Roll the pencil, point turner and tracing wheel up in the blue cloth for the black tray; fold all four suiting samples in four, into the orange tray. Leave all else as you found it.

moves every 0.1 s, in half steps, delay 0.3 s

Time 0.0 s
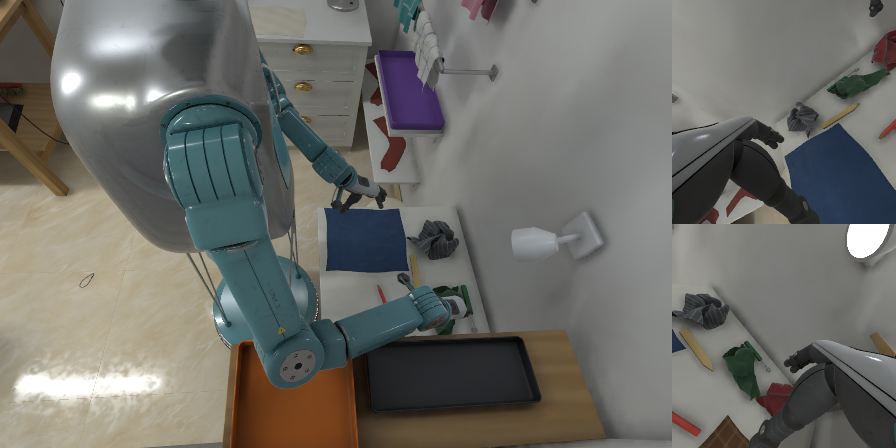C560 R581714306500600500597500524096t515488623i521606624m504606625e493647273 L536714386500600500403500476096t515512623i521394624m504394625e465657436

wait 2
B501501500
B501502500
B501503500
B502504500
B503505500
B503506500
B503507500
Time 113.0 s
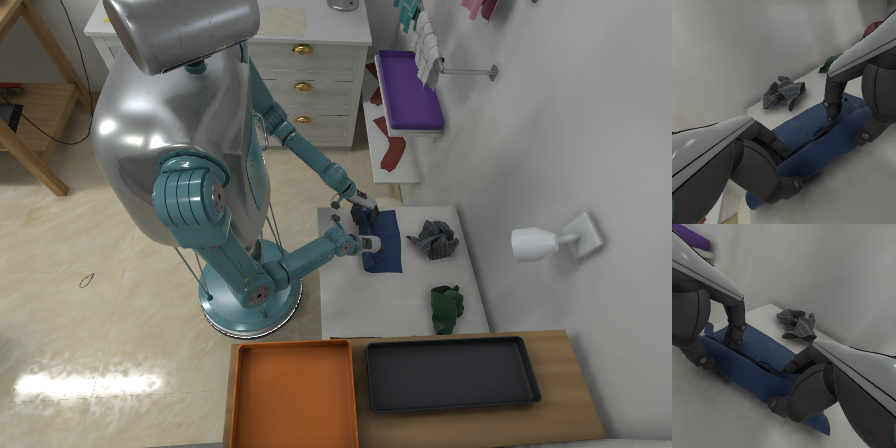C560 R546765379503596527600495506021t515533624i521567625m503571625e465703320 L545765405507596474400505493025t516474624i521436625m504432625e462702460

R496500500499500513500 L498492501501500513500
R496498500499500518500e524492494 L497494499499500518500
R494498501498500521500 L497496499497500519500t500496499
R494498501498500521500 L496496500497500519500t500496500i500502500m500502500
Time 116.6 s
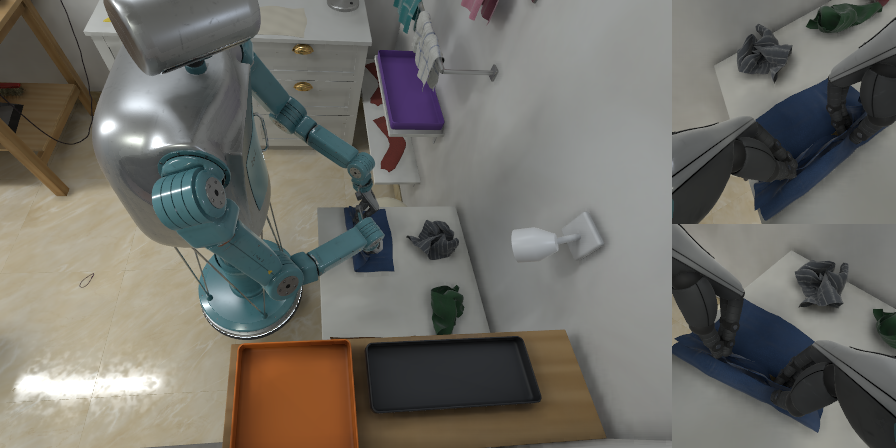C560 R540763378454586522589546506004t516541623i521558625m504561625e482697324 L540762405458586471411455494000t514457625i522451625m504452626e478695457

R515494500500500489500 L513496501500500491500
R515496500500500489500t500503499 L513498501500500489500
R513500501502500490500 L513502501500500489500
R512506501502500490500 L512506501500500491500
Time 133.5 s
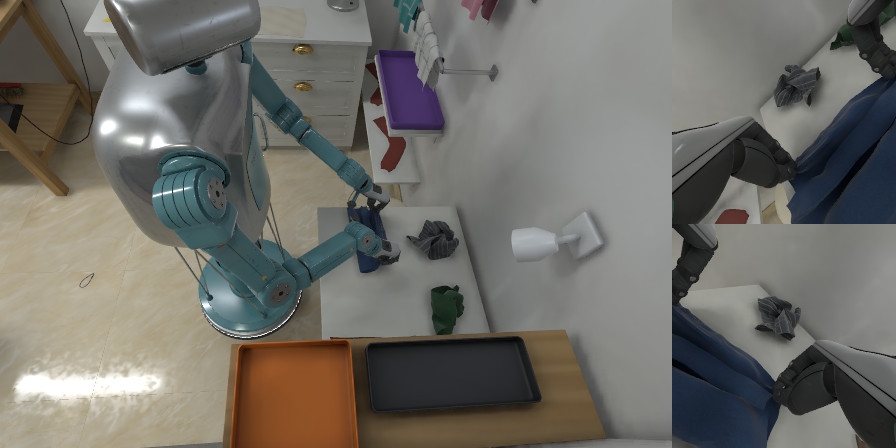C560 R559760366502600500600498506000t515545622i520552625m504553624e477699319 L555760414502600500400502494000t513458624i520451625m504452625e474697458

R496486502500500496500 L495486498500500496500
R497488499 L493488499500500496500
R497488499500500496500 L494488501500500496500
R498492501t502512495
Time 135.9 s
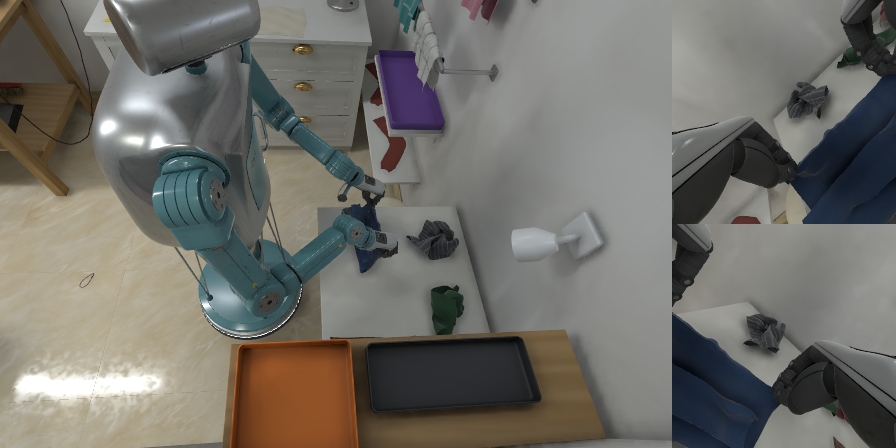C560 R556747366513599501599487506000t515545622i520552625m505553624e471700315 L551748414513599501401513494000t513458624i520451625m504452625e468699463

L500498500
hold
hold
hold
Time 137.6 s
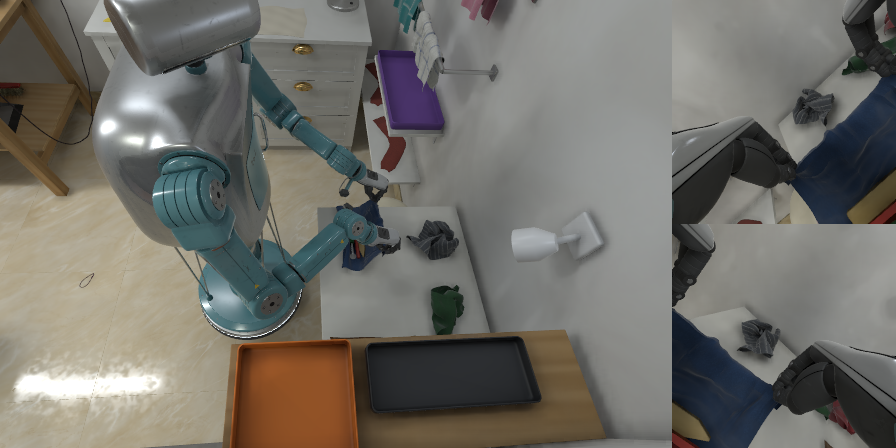C560 R557740366514599501599486506000t515545622i520552625m505553624e473699313 L552741414514599501401514494000t513458624i520451625m504452625e470698464

hold
R500500500
hold
hold
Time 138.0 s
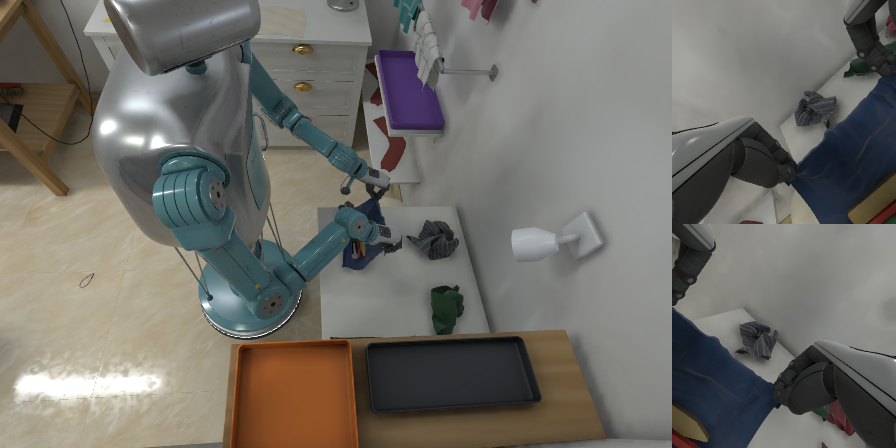C560 R557738366514599501599486506000t515545622i520552625m505553624e474699313 L553739414514599501401514494000t513458624i520451625m504452625e470698464

hold
R498496501 L500496500
R497492499 L500490500
R497488499 L500488500
R497488499 L498488501
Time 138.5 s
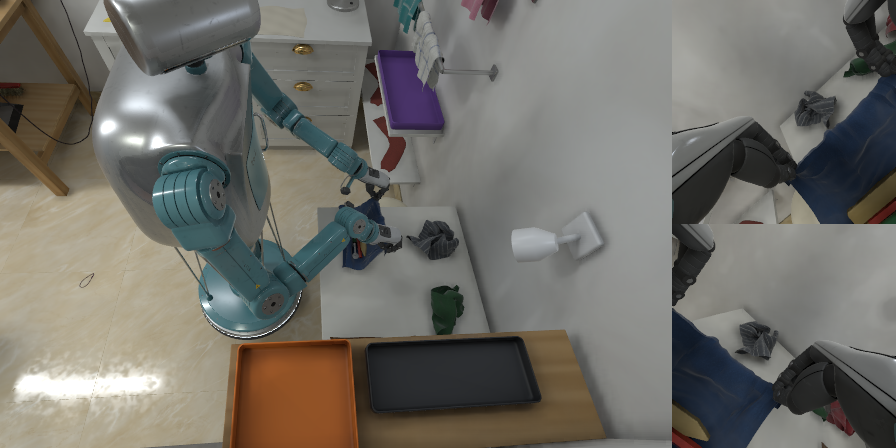C560 R557738366513599501599487506000t515545622i520552625m505553624e474699313 L553739414514599501401514494000t513458624i520451625m504452625e470698464

R497490499 L498488501
R499490498 L498488501
R498490501 L500488500
R498488501 L500488500
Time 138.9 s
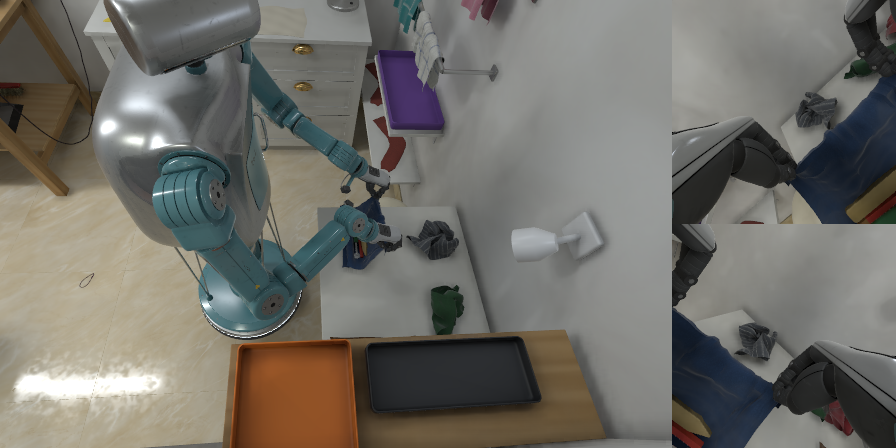C560 R557736366514599501599486506000t515545622i520552625m505553624e474699313 L553737414514599501401514494000t513458624i520451625m504452625e470698465

R497488499 L498488501
R499490498 L498488501
R497490499 L498488501
R498490501 L498490501
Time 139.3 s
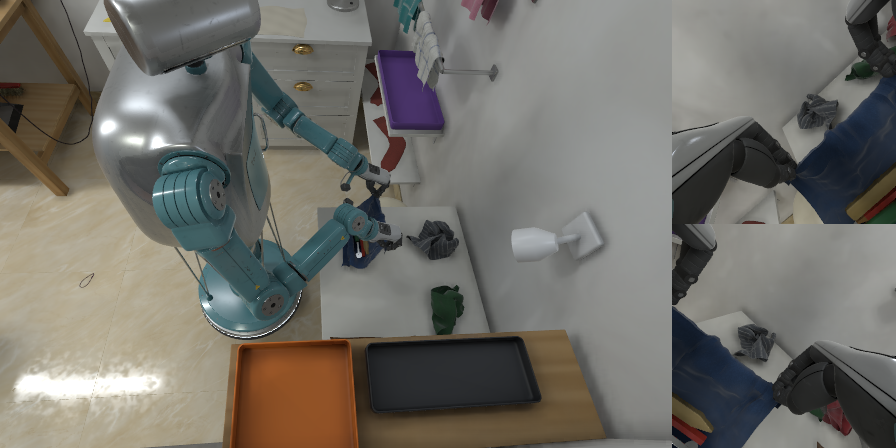C560 R556734366514599501599486506000t515545622i520552625m505553624e474699312 L552734414514599501401514494000t513458624i520451625m504452625e471698465

R497494499 L500494500
R500498500 L500498500
hold
hold
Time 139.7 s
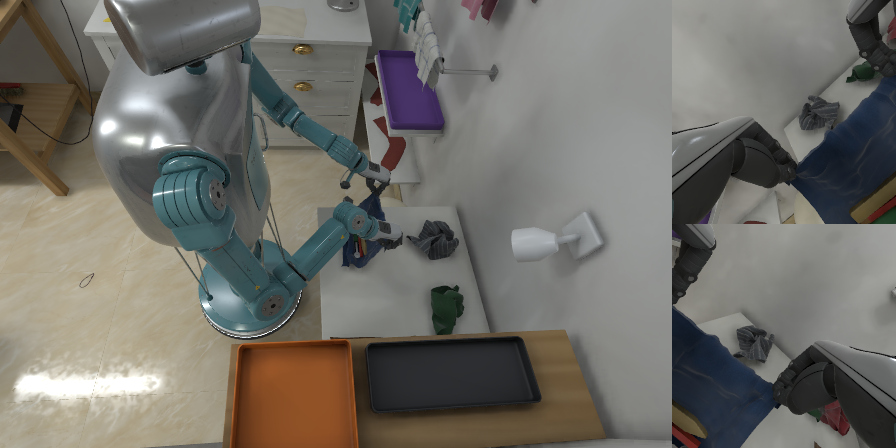C560 R556731366514599501599486506000t515545622i520552625m505553624e474699312 L552732414514599501401514494000t513458624i520451625m504452625e471697465

hold
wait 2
R509508500501500497500 L509508500501500497500
R518516501501500493500 L519514503501500493500
R522520499500500491500 L525516502500500491500
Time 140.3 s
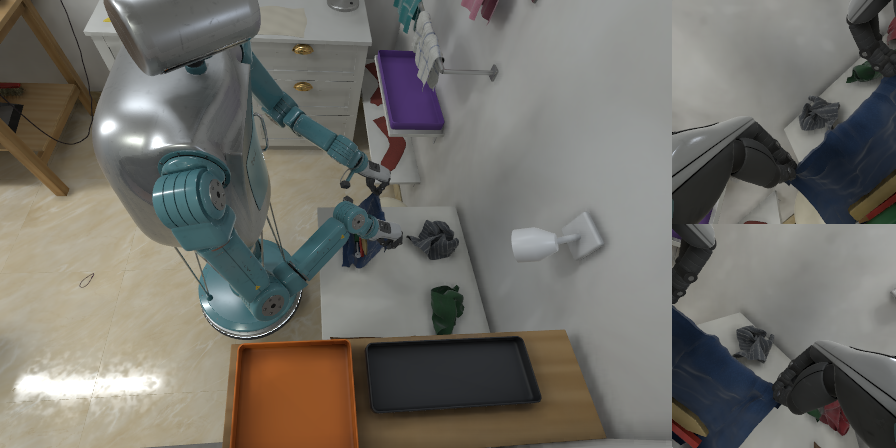C560 R556731366513599501599486506000t515545622i520552625m505553624e474699312 L552732414514599501401514494000t513458624i520451625m504452625e471697465

R522520499501500493500 L525518502501500493500
R522518501501500493500 L523518503501500493500
R524518500501500493500 L522518501499500494500
R522518501501500493500 L522518501499500492500
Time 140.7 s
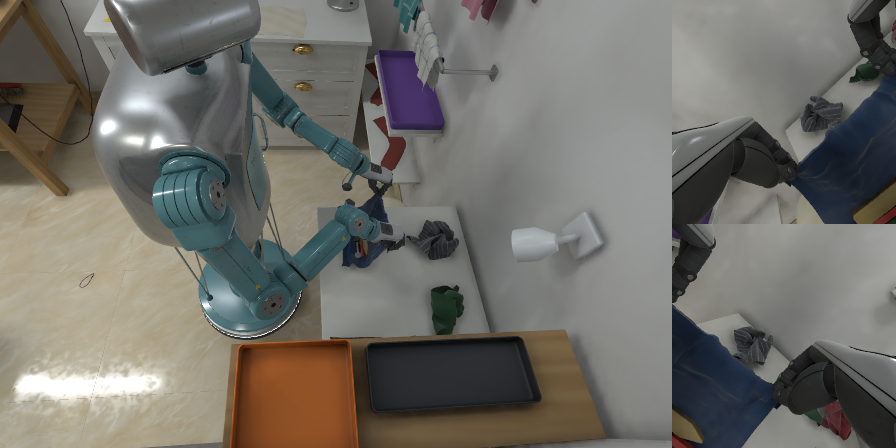C560 R560735366518598501598482506000t515545622i520552625m505553624e474699313 L556735414518598502402518494000t513458624i520451625m504452625e472697464

R522518499500500491500 L525518502500500491500
R520522500 L521522502
R518528501500500496500 L518526501500500496500e508496494
R519530503500500496500 L518528501499500494500
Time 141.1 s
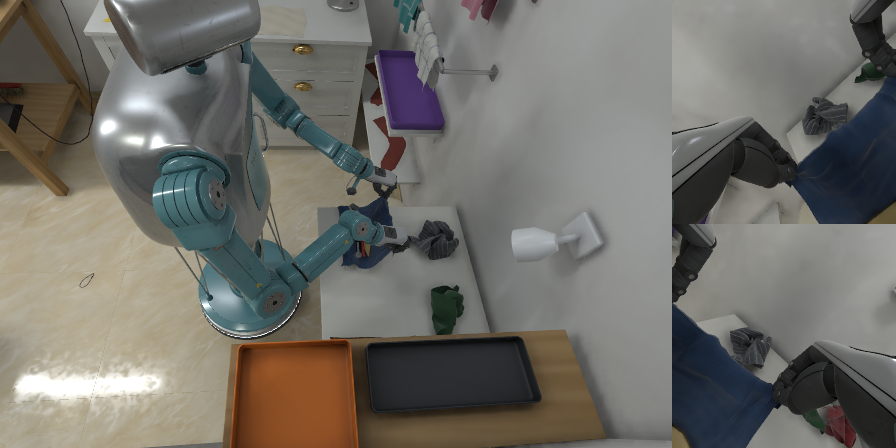C560 R565739366523597502597477506000t515545622i520552625m505553624e475699315 L561739415523597501403523494000t513458624i520451625m504452625e473697463

R518530501499500494500 L518530501499500494500
R518530501499500494500 L518530501500500496500
R518530501500500496500 L518530501500500496500
R518528501500500496500 L519530503500500496500
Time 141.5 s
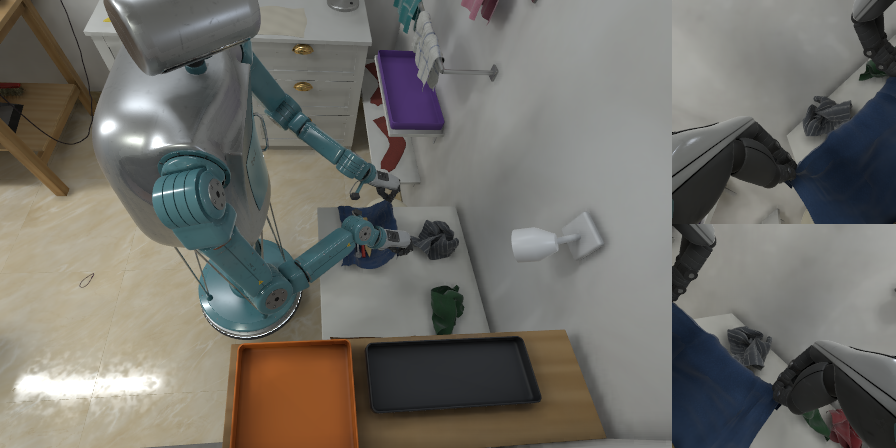C560 R569744366526596502596474506000t515545622i520552625m505553624e476699318 L566744415527596502404527494000t513458624i520451625m504452625e474697461

R518528501500500496500 L518530501500500496500
R516528502 L516526502
R513526501 L512524501
R509526500 L510526502
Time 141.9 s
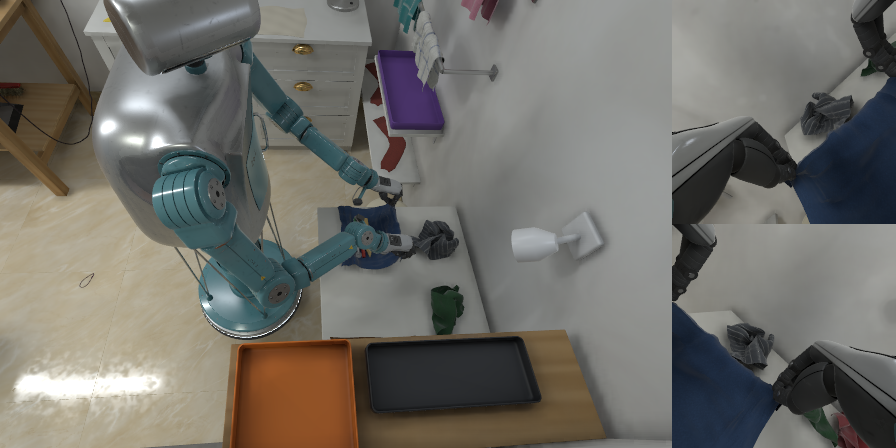C560 R573751366530595502595470506000t515545622i520552625m505553624e477699321 L570751416530595502405530494000t513458624i520451625m504452625e476696457

R509526500 L509526500
R511526500 L511526500
R511524500 L509524500
R504520500501500502500 L504520500501500502500
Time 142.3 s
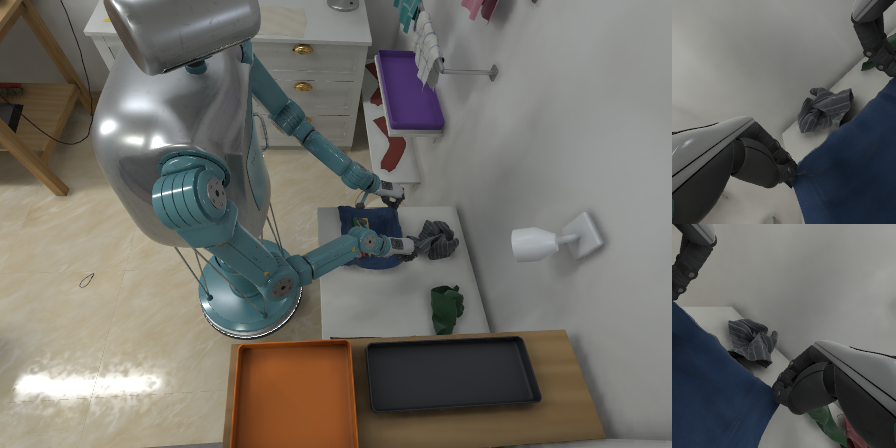C560 R575756367530595502595470506000t515545622i520552625m505553624e479699325 L572756416530595502405531494000t513458624i520451625m504452625e478695453

R498516501500500504500 L500516500500500504500
R496512502501500506500 L497514499499500507500
R498512501499500507500 L497514499499500507500
R497514499499500507500 L498514501501500506500
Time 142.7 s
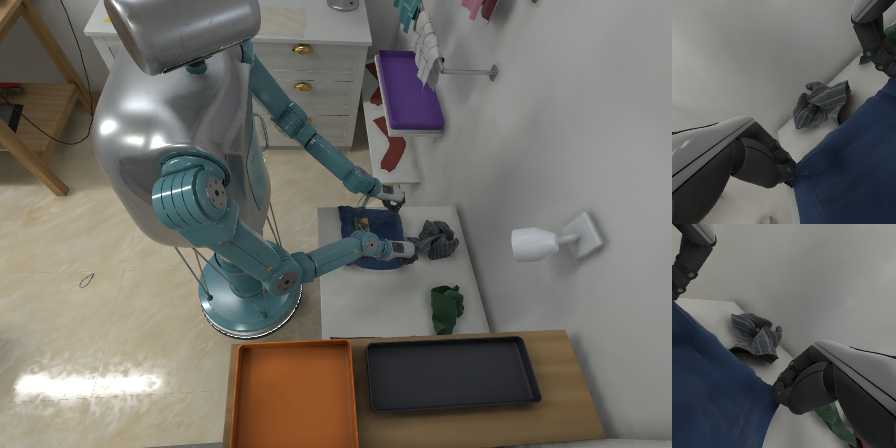C560 R577761366530596502595470506000t515545622i520552625m505553624e481698327 L574761416530595502405530494000t513458624i520451625m504452625e480694450

R497514499500500509500 L498512501501500506500
R497514499500500509500 L498512501500500509500
R498512501501500506500 L497512499499500507500
L498510501500500504500
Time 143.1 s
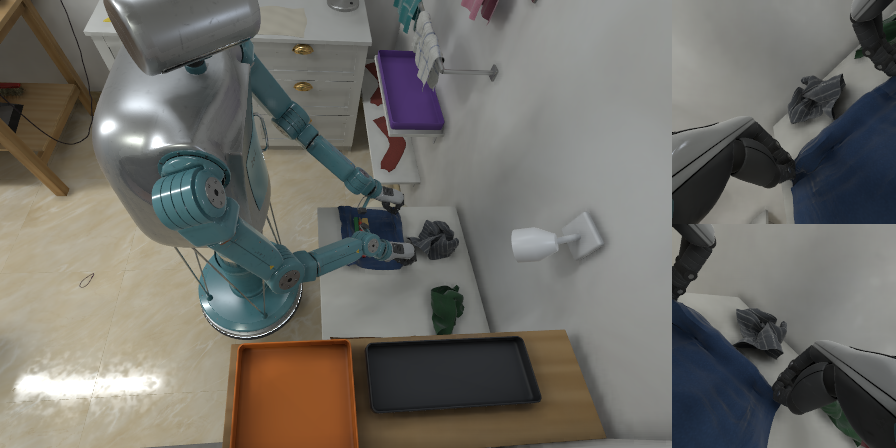C560 R576764367525597501597475506000t515545622i520552625m505553624e483697328 L573764416525597502403525494000t513458624i520451625m504452625e481693449

R499504498
L500500500
hold
Rt502511495 Lm501505497
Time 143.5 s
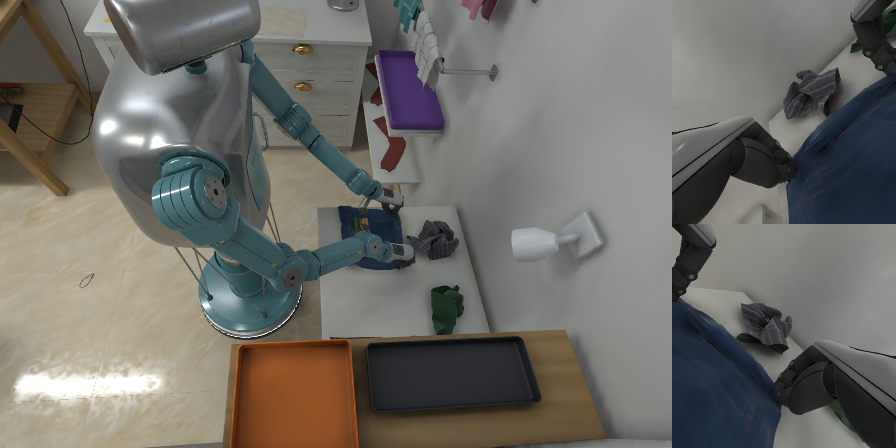C560 R576766367521598502598479506000t514545622i520552625m505553624e484697329 L572766416521598501402521494000t513458624i520451625m504452625e482693448

R498500501t502505498i500495498m500501499 L498500501t503489495i500505497m500500498
Rt501492501i501506500m499508500 L498498501t503503499i501493500m500490500
R497498499t501484502i501513501m499513501 L497498499t502514500i501485501m500486500
R497496499t501484502i500513501e502498490 L497498499t501517501i500483501m500484501
Rm500507501e502498490 L497496499t500513501i500487500
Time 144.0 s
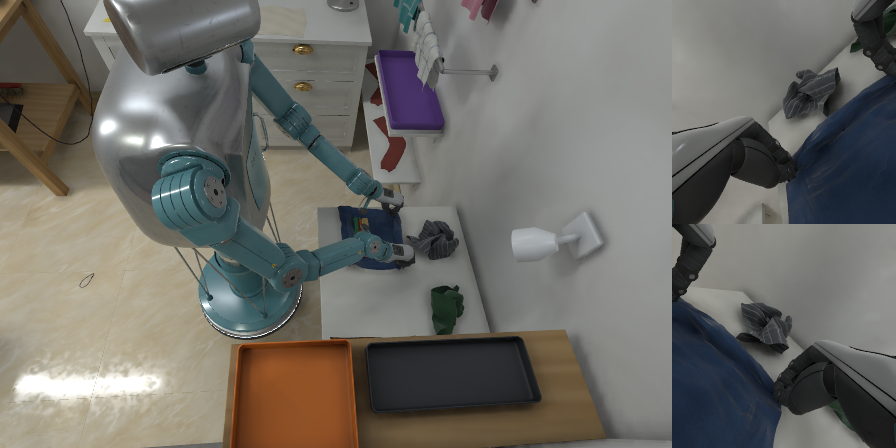C560 R575766367521598502598479506000t514544622i521553625m505554624e484697329 L572766416521598501402521494000t514457623i521450625m504448625e482693448

R498496501 L498496501i500495499m500495500
L498498501t500501500i500499500
R498498501 L498498501
hold
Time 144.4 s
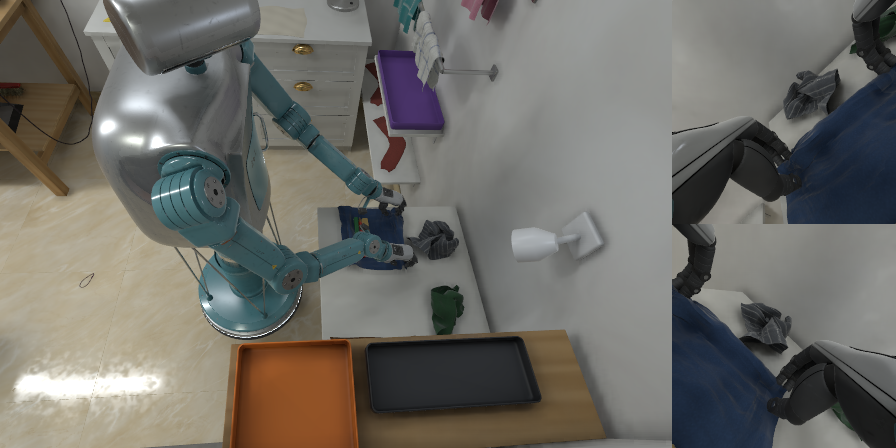C560 R575765366521598502598479506023t515528624i521566626m504566625e484697327 L572765416521598502402521494024t515473624i521434625m504433626e481693449

hold
L500500500
hold
R497496499t500497500i500503500m500503500 L500498500t500503500i500497500m500498500
R496486500t500492500i500508500m500508500 L496488500t500508500i500492500m500492500
R493478499t500492500 L491476500
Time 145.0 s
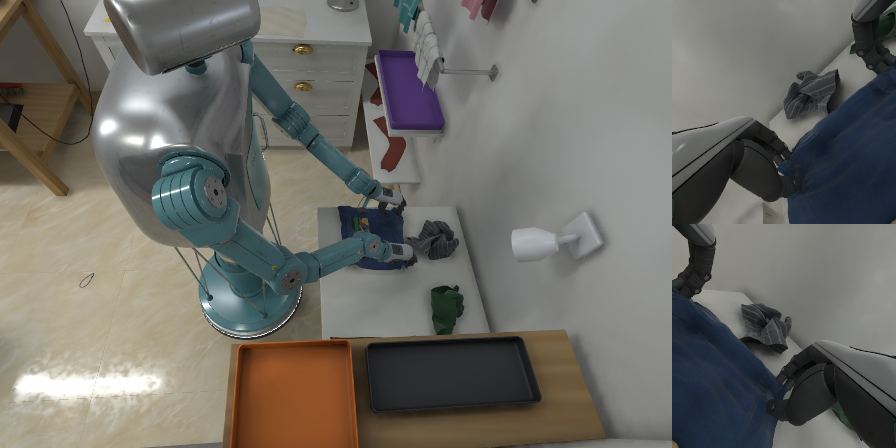C560 R575765367521598502598479506024t515528624i521566626m504566625e484697327 L571765416521598502402521494024t515473624i521434626m504433625e481694449

R491472500 L491470500e492504526
R485472500499500503500 L487472499
R467482499498500505500 L466482497500500504500
R445492498500500509500 L443494499500500509500
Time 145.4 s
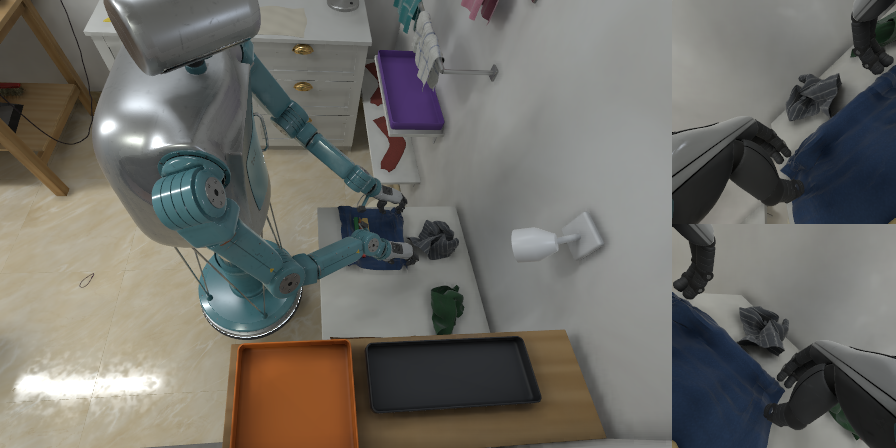C560 R573761366521598502598479506039t515520624i521574626m504574625e482697324 L570761416521598501402521494039t515480624i521426626m504426625e479695453

R431498498500500511500 L434498499499500512500
R431498498499500512500 L431498498499500512500
R431500498499500512500 L431498498500500511500
R431498498499500513500 L431498498501500513500e466510526
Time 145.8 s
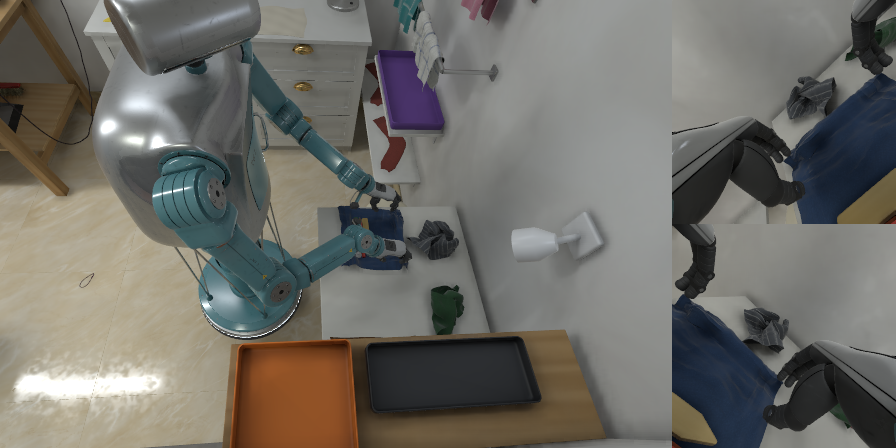C560 R561758366515599501599485506040t515519624i521574626m504574625e475700319 L558758415515599501401515493040t515481624i521426626m504425625e472698458

R431498498499500513500 L431498498499500513500
R431500498499500512500e465502476 L432498499499500512500
R431500498500500511500 L431500498499500512500
R436498498500500511500 L436500498500500511500
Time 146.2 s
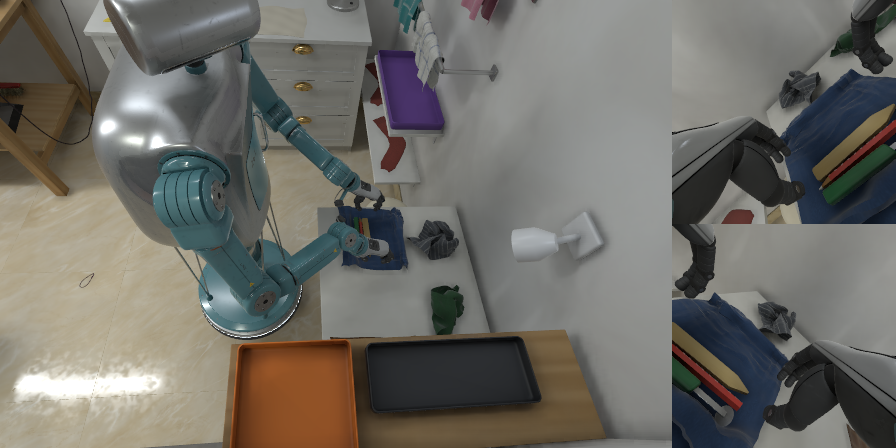C560 R548758365507600500600493506040t515519624i521574626m504574625e467702314 L545758415507600501400507493040t515481624i521426626m504425625e464700464

R460498498 L460500498
R487500499 L487500499500500504500
hold
L503500501
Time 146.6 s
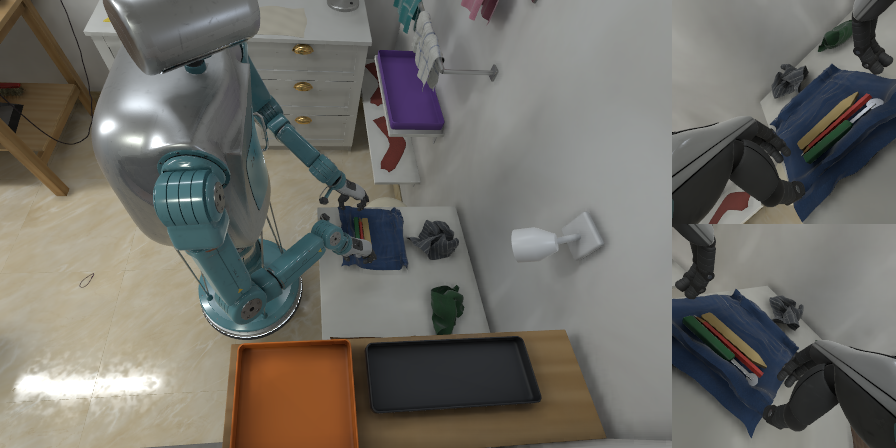C560 R535757365501600500600499506040t515519624i521574626m504574625e460702310 L532758414501600500400501494040t515481624i521426626m504425625e457702466

R498500501t500503500i500497500m500497500 L498502501t500497500i500503500m500503500
R492508501t500508499i500494499m500497499 L492508501t500495500i500504500m500501500
R486516502t500502500i500498500m500498500 L486514502t501484497i500511498m500505499
R482518504t501509499i500494499m500497500 L482518504t500497500i500503499m500501500
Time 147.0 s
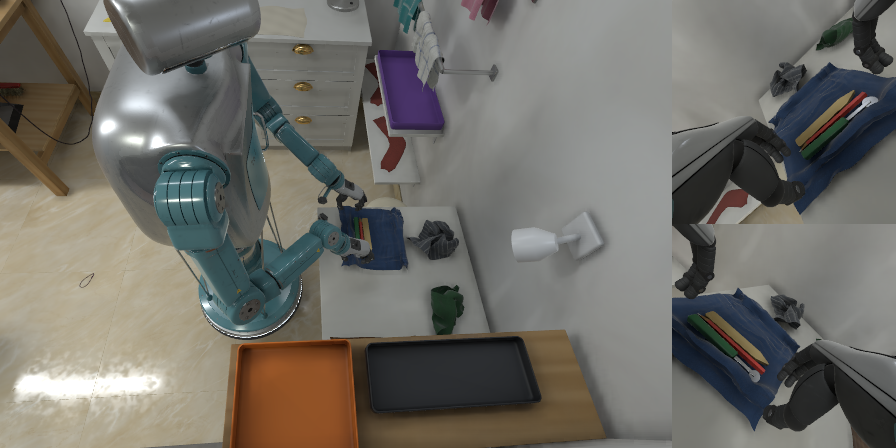C560 R535758365500600500600500506037t515521624i521573626m504573625e460702310 L532758414500600500400500493038t515479624i521427626m504427625e457702466

R480518504t500498500i500501500m500500501 L479520503t500503500i500498500m500501500
R480520504 L479520503
R482520504t499495501m500501500 L484518503
R489516500 L490516502
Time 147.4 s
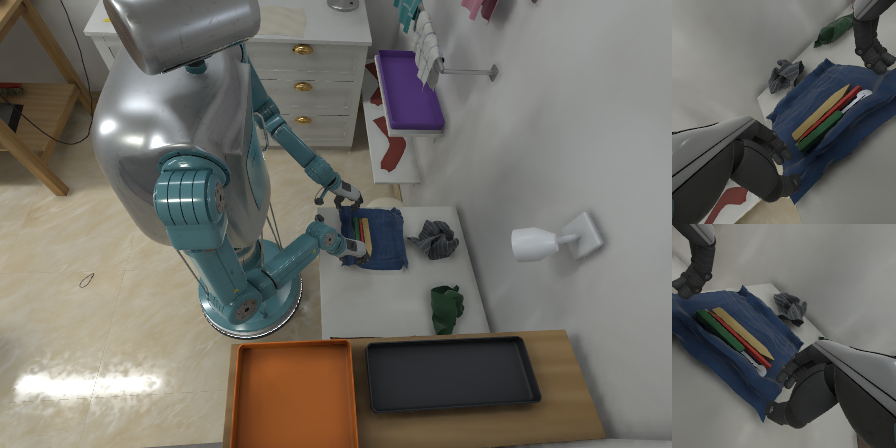C560 R532761366500600500600500506028t516527624i521568625m504570625e457702311 L528761415500600500400500493028t515473624i521432625m504429625e454702467

R496514500 L496514500
R500514500 L499514498
R500514500 L500514500
R500514500 L500514500
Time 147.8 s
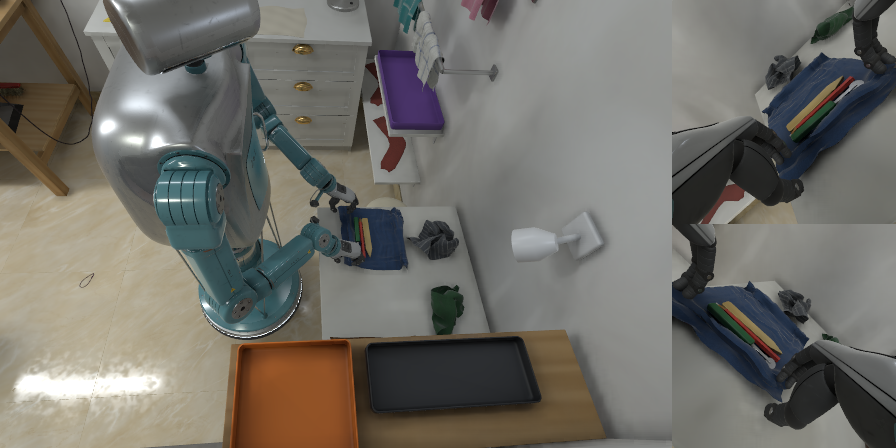C560 R529765366500600500600500506034t515522625i521571625m504571625e455703311 L526765415500600500400500493034t515478624i521429625m504429625e452703467

R500512500 L500512500
R500508500 L500508500
hold
R500504500499500503500
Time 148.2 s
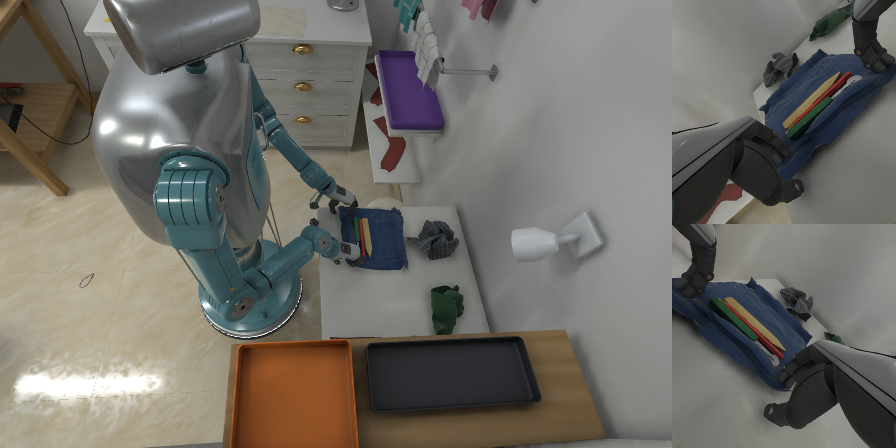C560 R529767366501600500600499506034t515522625i521571625m504571625e455703312 L526768415500600500400500493034t515478624i521429625m504429625e452703466

Rt500501500i500501501
hold
Rt500503500i500501501m500500501 Lm500500501
R500504500t500506500i500495500m500496500
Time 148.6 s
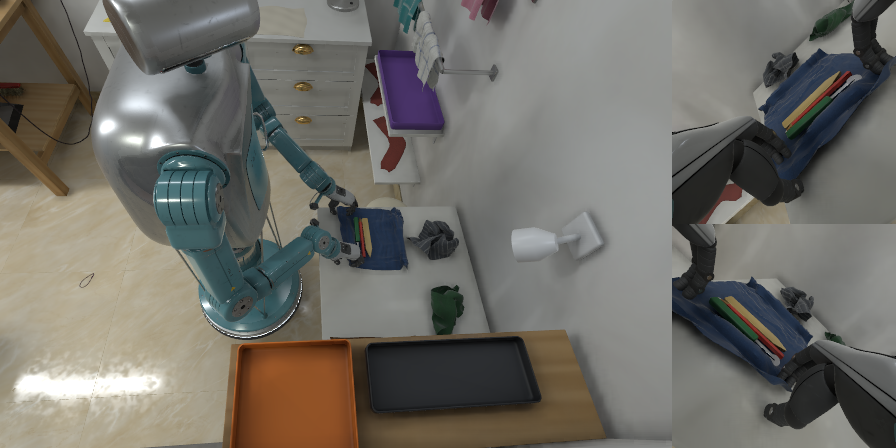C560 R529768366500600500600500507034t515522625i521570625m504571625e455703313 L526768415500600500400500493034t515478624i521429625m504429625e452703466

R502504499i500494500m500495500
R504504500t500505500i500494500m500495500
R504504500t500505500i500494500m500495500 L500504500500500500500
R504504498t500505500i500494500m500495500 Li500499501m500499501
R504504498t500504500i500493500m500495500
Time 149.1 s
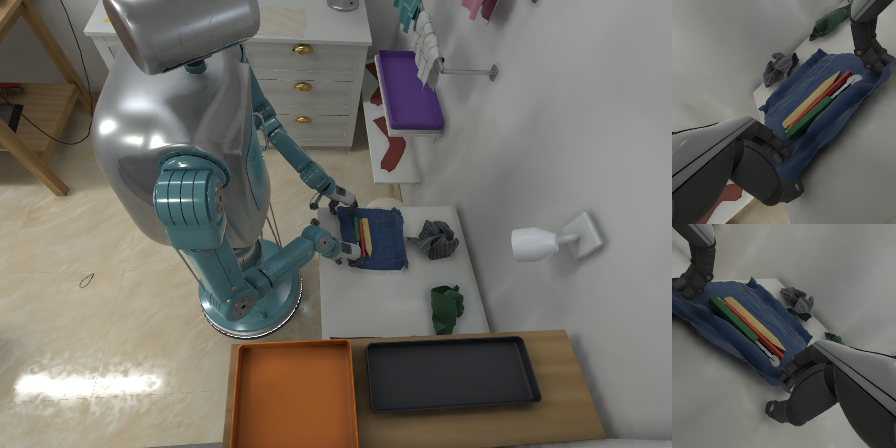C560 R530767366500600500600500506023t515528625i521566626m504566625e456703313 L526768415500600500400500493033t515478624i521429625m504429625e452703466

R504506498t500505500i500493499m500495500 Lm500498501
R504506500t500505500i500493499m500495500 Li501498500
R504504500t500505500i500493499m500495500
R504504498t500505500m500495500 Li501497500
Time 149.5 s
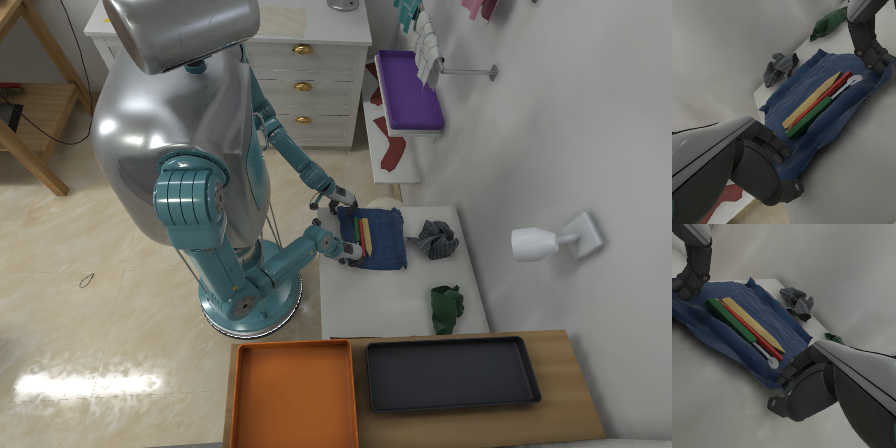C560 R531767366500600500600500506012t515533625i521559626m504560625e457703313 L526768415501600500400501493033t515478624i521430626m504430626e452703466

R504504498t500505500i500495500m500495500 Lm500497500
R504504498t500505500i500495500m500495500 Li500498500
R504504500t500506499i500495499m500495500
R504504500t500508499i500495499m500495500
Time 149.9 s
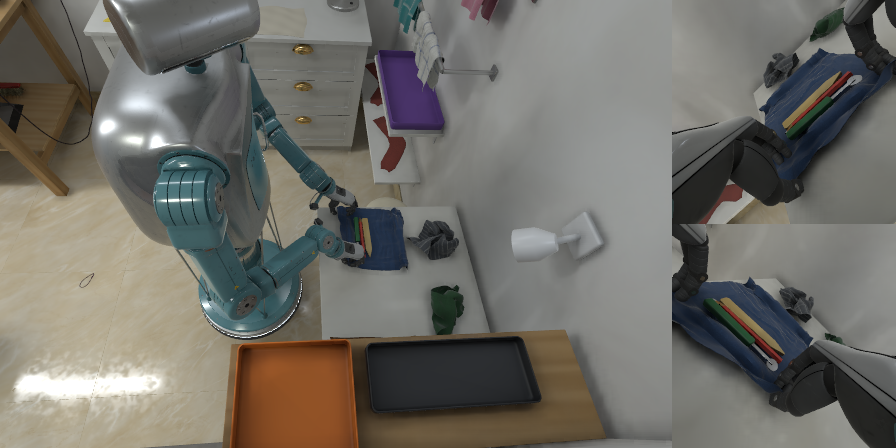C560 R532767366500600500600500507000t515539625i521553625m504554625e458703314 L526768415501600500400501493034t515478624i522428626m504429625e452703466

R504504498t500503499i500497499m500495500
Rt501508497i500495498m500499499
Rt501513496i499492497m500498498 Lm500499501
Rt501515495i499491497m501498498
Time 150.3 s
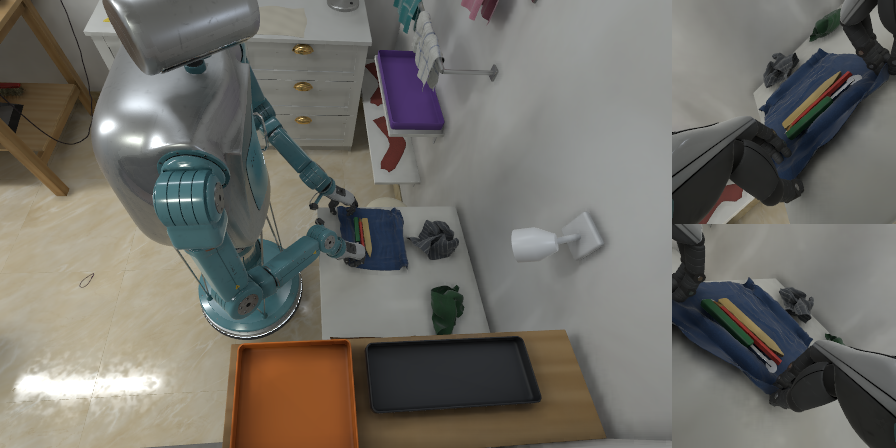C560 R533767367500600500600500507000t515538626i521551626m504550626e458703314 L526768415501600500400501493035t515478624i521428625m504428625e452703466

Li499499500
Lm500499501
hold
Lm500499501
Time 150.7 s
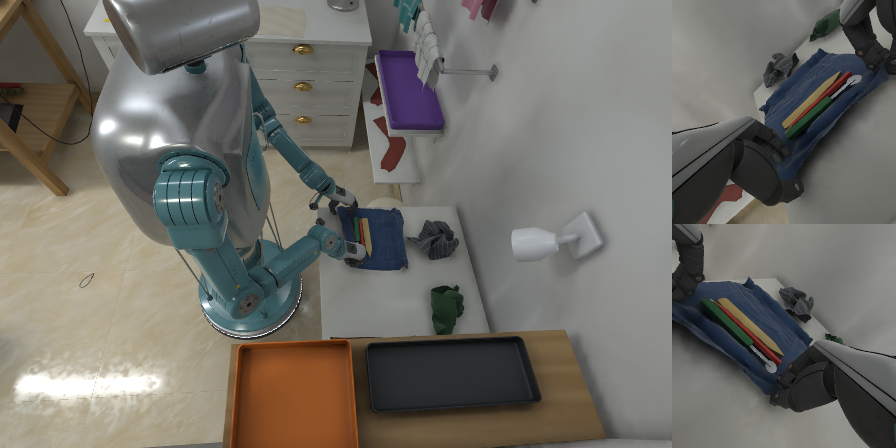C560 R533767366500600500600500507000t514539625i521550626m504550625e458703314 L526768415501600500400501493034t515478624i521428625m504428625e452703466

Li500501501
Li501501500
hold
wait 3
Rt502516494i499490496m500496498
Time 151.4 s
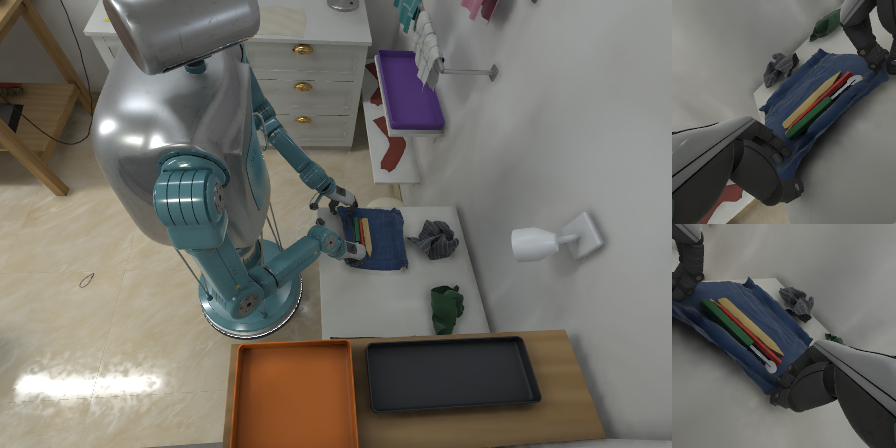C560 R533767366500600500600500507000t514539625i521550626m505550625e458703314 L526768415501600500400501493034t515478624i521429625m504429625e452703466

Rt502522492i498487494m500494497
Rt503523491i498486494
hold
R500498500499500503500 L496500502
R502494499500500504500 L496498502
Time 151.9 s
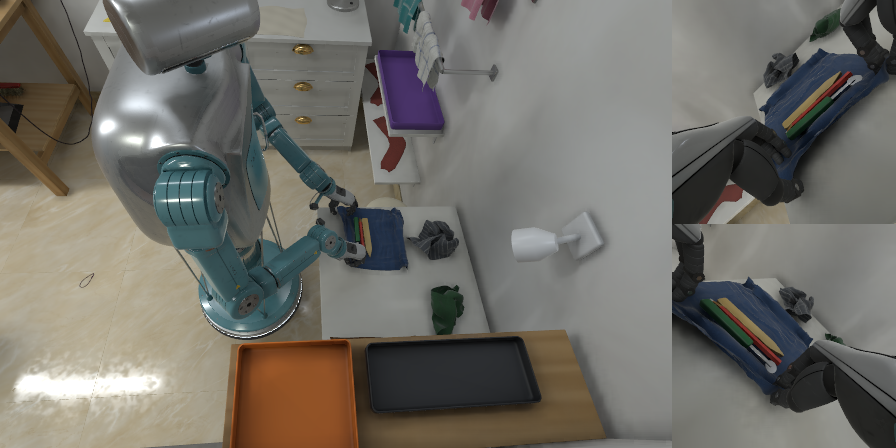C560 R533767366500600500600500507000t514540625i520551626m504550625e458703314 L526768415501600500400501493034t515478624i521429625m504429625e452703466

R502490499501500506500 L496496500
R502488499501500506500 L496494500e503498507
R502490499498500505500 L496494500m500501499
R503490501498500505500 L496494502
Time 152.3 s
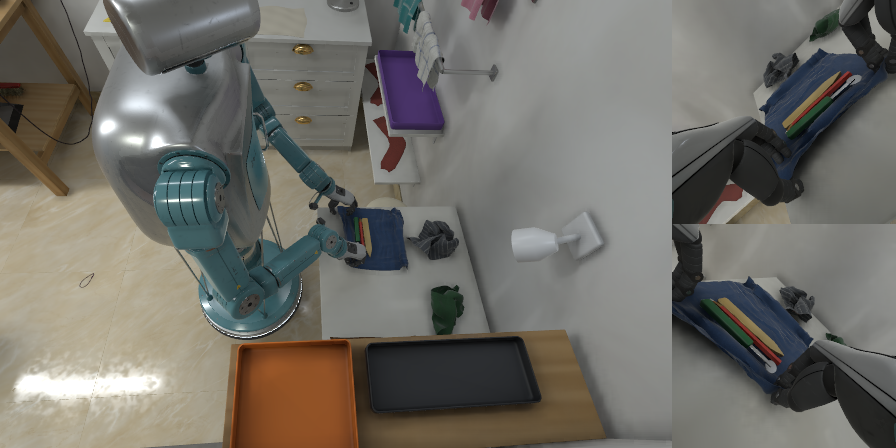C560 R533767366498600500600502507000t514540625i521550626m504550625e459703314 L526767415500600500400500493035t515478624i521429625m504428626e452703466

R503490501501500506500 L496492500
R503490501501500506500 L497492499
R502494499
hold
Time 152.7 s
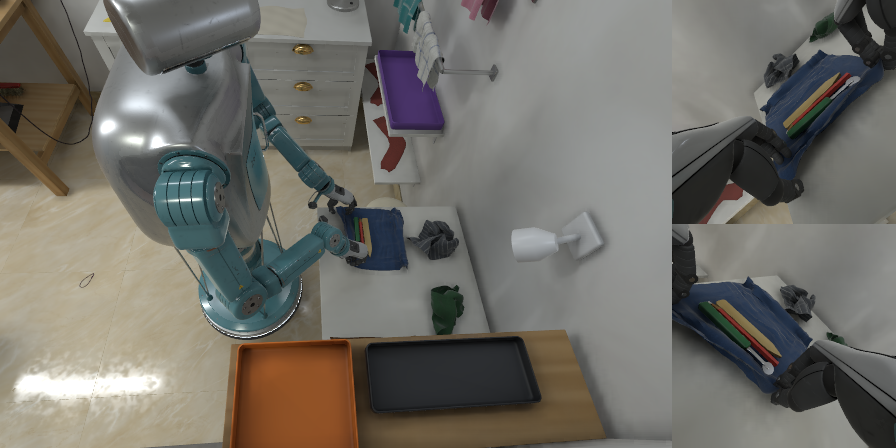C560 R534764366494600499600507507000t514540625i521550626m504550625e461703314 L524766415500600500400500493034t515478624i521429625m504428625e452703468

L498500501
hold
hold
L501504497
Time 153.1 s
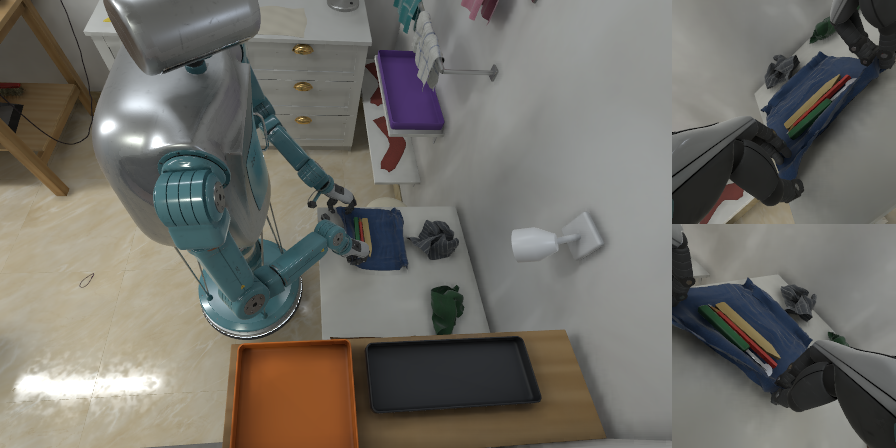C560 R534763366491600499599509507000t514540625i521550626m504550625e462702314 L524765415500600500400500493034t515478624i521429625m504429625e452703468

L501508497
L502508495
L502508495
L500508496
